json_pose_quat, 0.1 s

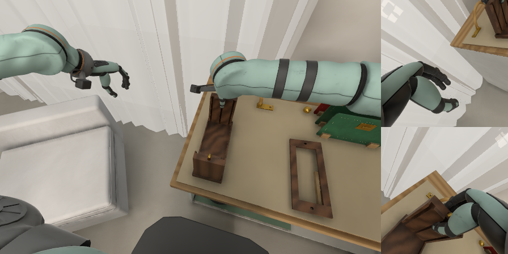R 531 45 136, -1 0 -100, 100 0 -1, 17, tips 13 25 105, 18 54 105, 4 54 105. L 454 354 188, 1 0 -100, -96 29 -1, 29, tips 13 -19 105, 20 -60 105, 5 -60 105. Base. Head 16 47. Camera 144 25 539, 54 19 -82, 28 -96 -4
{"right": {"position": [0.531, 0.045, 0.136], "rotation": [0.003, -0.709, -0.705, 0.001], "gripper": 0.017, "thumb": [0.013, 0.025, 0.105], "index": [0.018, 0.054, 0.105], "middle": [0.004, 0.054, 0.105]}, "left": {"position": [0.454, 0.354, 0.188], "rotation": [0.004, -0.597, 0.802, -0.005], "gripper": 0.029, "thumb": [0.013, -0.019, 0.105], "index": [0.020, -0.060, 0.105], "middle": [0.005, -0.060, 0.105]}, "base": [0.000, 0.000, 0.000], "head": [0.287, 0.819]}

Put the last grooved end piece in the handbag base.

{"right": {"position": [0.531, 0.045, 0.120], "rotation": [0.002, -0.709, -0.705, 0.000], "gripper": 0.002, "thumb": [0.014, 0.036, 0.102], "index": [0.017, 0.048, 0.103], "middle": [0.003, 0.051, 0.104]}, "left": {"gripper": 0.028, "index": [0.020, -0.059, 0.106]}}
